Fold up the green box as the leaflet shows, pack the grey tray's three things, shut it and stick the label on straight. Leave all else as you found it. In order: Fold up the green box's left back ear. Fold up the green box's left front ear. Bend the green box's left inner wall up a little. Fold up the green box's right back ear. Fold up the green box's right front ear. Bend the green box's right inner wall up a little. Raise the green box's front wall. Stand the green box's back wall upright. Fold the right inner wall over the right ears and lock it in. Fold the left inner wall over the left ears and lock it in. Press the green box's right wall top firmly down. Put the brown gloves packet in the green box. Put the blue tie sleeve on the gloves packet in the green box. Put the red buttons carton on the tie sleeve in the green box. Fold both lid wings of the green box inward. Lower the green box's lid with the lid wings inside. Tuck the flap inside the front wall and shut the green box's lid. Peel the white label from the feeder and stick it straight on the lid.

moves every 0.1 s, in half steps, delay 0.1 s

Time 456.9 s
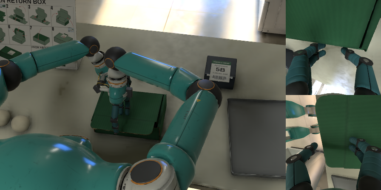C549 R467734427495597476520525595082t500449645i512548646m488549646e530675396 L464751480536593502409534525039t500529645i512472646m488473647e387683432

R504506521
R501502507
hold
hold
R503510502513498498500
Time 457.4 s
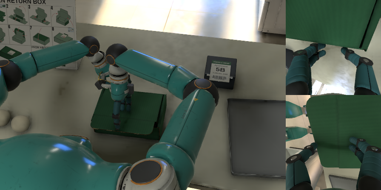C549 R468735431495597477520524595083t500449645i512549647m488549646e528675397 L464751480536593502409534525039t500529645i512472646m488473647e387683432

R504520505523498497500 L499502497
R503528499526500494500 L500500496
R499530493529500493500 L499500497
R499530490529500493500
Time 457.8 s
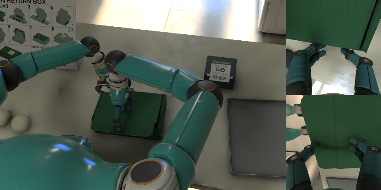C549 R468738432498600491520510598083t500449645i512549646m488549646e532676395 L464751480536593502409534525039t500529645i512472646m488473647e386683432

R499528490529500493500t500501500
R499522493529498493500
R498516495531498494500e510502494
R499516497531500494500
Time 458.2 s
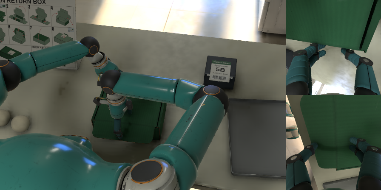C549 R468744431503599513519487597083t500449645i512549646m488549646e535678393 L464751480536593502409534525039t500529645i512472646m488473647e386683432

R500514500531500494500
R502514505532500493500 L500500500
R501514510532500493500
R503510515531500494500
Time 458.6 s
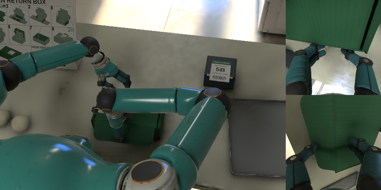C549 R468746431507593536518464591084t500448645i512549646m488549646e536680392 L464751480536593502409534525039t500529645i512472646m488473647e386683432

R505506519528500495500
R503504515518500496500t500503501
Rt500505501
Rt500506501 Li500499501
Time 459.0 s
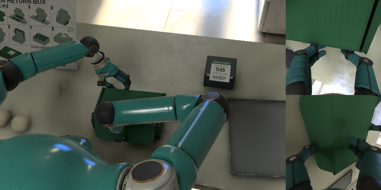C549 R468747433510585551516448584086t500446645i512549646m488549646e536683391 L463751480536593502409534525039t500529645i512473646m488473647e386683432

Rt500507501
Rt500507501
R503498499500502500500t500507501
R501494489497502501500t500508500
R502488485496500500500t500507500
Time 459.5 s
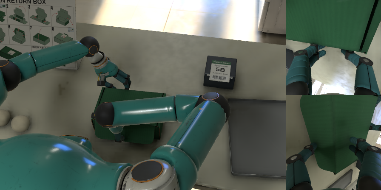C549 R468747433509586551517449584084t500448646i512549646m488549646e536683391 L463751480536593502409534525039t500529645i512472647m488473647e386683432

R500480484494500499500e503482504
R499472486496500500500e502478505 Li500499500
R500466488496502500500e503478504
R499462490496502500500t500500501e502478505
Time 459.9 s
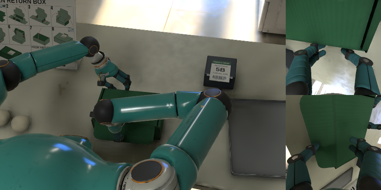C549 R468742429509588547517452586078t500454646i512549646m488549646e537680391 L464751480535593502409534525039t500529645i512472647m488473647e386683432

R497458494497500501500t500496500e502474505
R497460494497500501500t500495500 Li500499499
R498458492497500501500 Li500500499
R499460490
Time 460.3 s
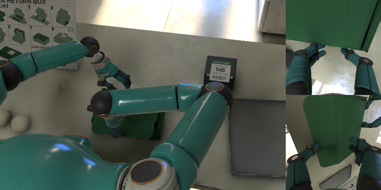C549 R468733427509589545518454587081t500451646i512549646m488549646e537674392 L464751480536593502409534525039t500529645i512472647m488473647e386683432

R498464487
R498480492
R499494497
hold
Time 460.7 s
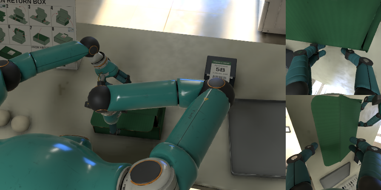C549 R467727425509589545518454587082t500450646i512549646m488549646e537671393 L464751480536593502409534525039t500529645i512472646m488473647e386683432

Li500499501
hold
R502502505
R503504511
R503506511
R501506507
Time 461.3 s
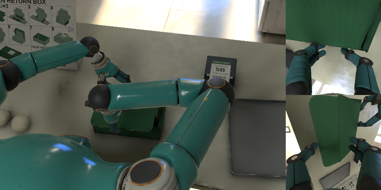C549 R468727426509589545518454587082t500450646i512549646m488549646e537671393 L464751480536593502409534525039t500529645i512472647m488473647e386683432

R502510505
R503516504
R503518504503500499500
R502518505505500498500t500502500 Li500500499
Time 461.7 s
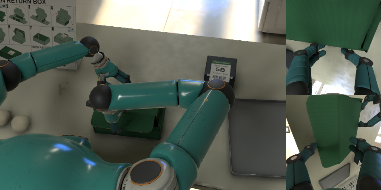C549 R468729427509589545518455587084t500448646i512549646m488549646e537672393 L464751480536593502409534525039t500529645i512472647m488473647e386683432

R501518507505500498500
R501516510507500499500t500503500
R502516513507500499500t500504500
R502514513507500499500
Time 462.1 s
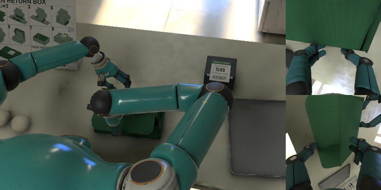C549 R468733428509587548517451586086t500447645i512549646m488549646e537675392 L464751480536593502409534525039t500529645i512472646m488473647e386683432

R502508508505500498500t500506500 Li500500501
hold
R502500505t500507500
Rt500508501 Li500499500
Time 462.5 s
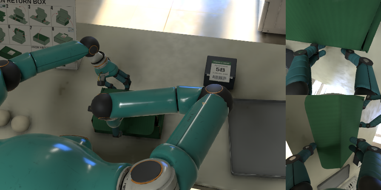C549 R468735430510586550517449585086t500446645i512549646m488549646e537676392 L464751480536593502409534525039t500529645i512473647m488473647e386683432

R502500505 Li500499500
R502502513504500500500t500509501
R504504521507500499500t500509501e499496502
R505502524508500498500t500510501 Li500498500
R505500524508500498500
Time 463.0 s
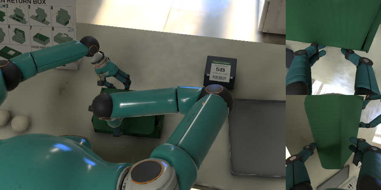C549 R469736431510585551517448584086t500447645i512549646m488549646e537676392 L463751480536593502409534524039t500529645i512473647m488473647e386683432

R505500524507502499500t500510500
R505500524
R504500521503500499500
R504500521 Li500497500
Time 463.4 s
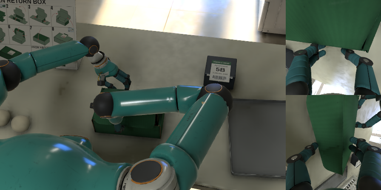C549 R470736436511584554517445582081t500452646i512549646m488549646e537676392 L463751480536593502409534524039t500529645i512473646m488473647e386683432

R505498524500500500500t500504500
R504498521
R504498514499500502500t500503500
R501498507t500502501 Li500498501
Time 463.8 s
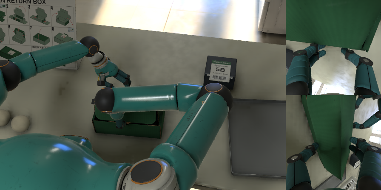C549 R471736440511584553516445582080t500453645i512549646m488549646e537675392 L463751480536593502409534525039t500529645i512472646m488473647e386683432

hold
Rt500501501
R501500503
R502502508496500500500t500501500
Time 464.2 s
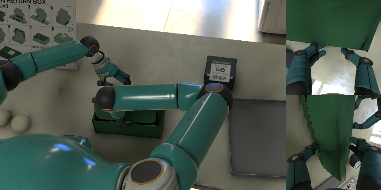C549 R471736440510584553517446583081t500452646i512549646m488549646e537675392 L463751480536593502409534525039t500529645i512472647m488473647e386683432

R503504515490500501500t500501500
R503502520487500502500
R504502518487500502500t500501499
R503504515486502504500
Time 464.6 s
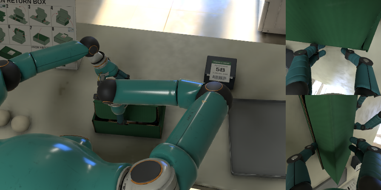C549 R471737443510588546517453587083t500449646i512549646m488549646e537674393 L463751480536593502409534525039t500529645i512472647m488473647e386683432

R501504510484502505500
R500506509481500505500t500503500e494490506 Li500499500
R500506509481500505500
R501506507482500504500
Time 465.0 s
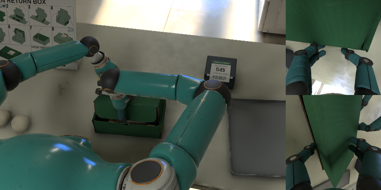C549 R471738444507594533519466592084t500448645i512549646m488549646e535673394 L463751480536593502409534525039t500529645i512472647m488473647e386683432

R501506507484500505500t500504501 Li500499499
R502508505484500505500
R502510505485500503500m500499501
R502510505485500503500
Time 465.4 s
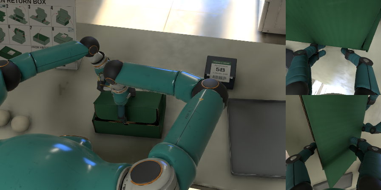C549 R472739445504597522519478596086t500448646i512550646m488550646e534673395 L463751480536593502409534525039t500529645i512472646m488473647e386683432

R500510504485500503500t500506500i500499501
R501510503489500503500i500498501 Li500498501
Rt500507500m500498501
hold
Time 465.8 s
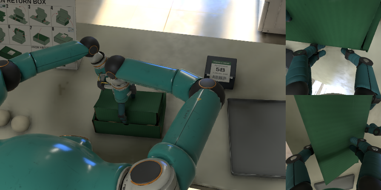C549 R471740446503599515519484597086t500447646i512550646m488551646e532674395 L463751480535593502409534525039t500529645i512472646m488473647e386683432

hold
R500508500490498501500t500508500 Li500499500
R498512499485496503500m500497501
R497512501482496504500t500508500
R497512498484496505500i500497501
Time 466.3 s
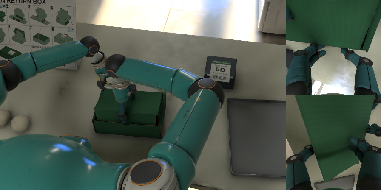C549 R471741445502599512518488598085t500448646i512550647m488551647e531674396 L463751480536593502409534525039t500529645i512472647m488473647e386683432

R495508493492496502500
R494506485500496500500t500509500m500496501
R495498481505498498500t500506500i500496500m500496500
R495490476508498498500t500508500i500492500m500492500
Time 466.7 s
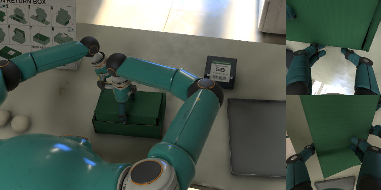C549 R471741444502600509517490598085t500450646i512553647m488552647e532674396 L464751480536593502409534525039t500529645i512472646m488473647e386683432

R497482469505498498500t500511500i500488500m500489500
R499478465t500495500i500501500m500501500
R497478464e516482493
R498482462497500501500t500490500 Li500500501
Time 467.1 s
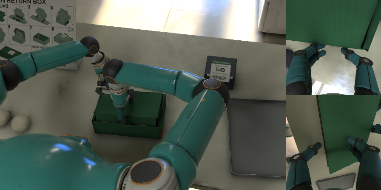C549 R470737438503599514516485598067t500459646i512543647m488544647e535673394 L464751480536593502409534525039t500529645i512472646m488473647e386683432

R495488460495500502500
R495496460
R494506469495500502500
R496516479493500501500
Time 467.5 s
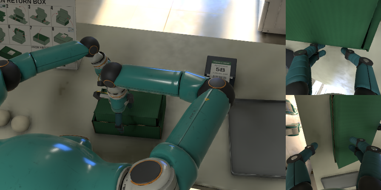C549 R470735429502599512516488598082t500450646i512549647m488549647e538671393 L464751480536593502409534525040t500529645i512471647m488473647e386683432

R496524486493500501500 Li500501499
R499528493495500502500
R500528496495500502500
R500524496
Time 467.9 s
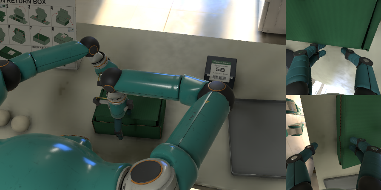C549 R469739426501600508516492598083t500450646i512550647m488550647e538674392 L464751480536593502409534525039t500529645i512472647m488473647e386683432

R499522497497500501500i500499500
R499522497497500501500
R500518500i500498500
R500514500
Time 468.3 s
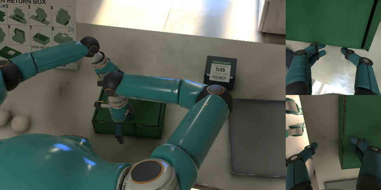C549 R469744425501600506516494599084t500450646i512551647m488550647e537677392 L464751480536593502409534525039t500529645i512472646m488473647e386683432

hold
hold
Ri500498500
hold
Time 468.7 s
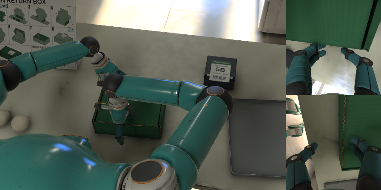C549 R469745425501600506516494598083t500449646i512550646m488549647e537677392 L464751480536593502409534525039t500529645i512472646m488473647e386683432

hold
R501474498t500508500i500491500m500492500 L501490507
R504444500498500499500t500512500i500487500m500488500 L501476514t500496500i500504500m500504500
R521436507505500498500i500488500m500488500e518456496 L495456513t500495500i500505500m500505500e496470507
R543452513514502496500t500507500i500488500m500488500e538460482 L488448505t500495500e483464509
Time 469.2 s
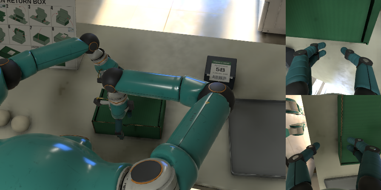C549 R470737426501600507516493598067t500457646i512541646m488542647e538674392 L464747482536593502409534525036t500527645i512474646m488474647e387682432

R575468522525502496500t500506500i500488500m500488500e558470462 L486448501502504501500t500495500i500505500m500505500
R602482527533502494500t500511500i500490500m500489500e576478442 L485456498502508501500t500495500i500505500m500505500
R613486532539502492500t500511500i500495500m500495500e579482430 L484462496503518502500t500495500m500505500
R615486532542502491500t500506500i500496500m500496500e574484422 L482468492505528503500t500495500i500505500m500505500
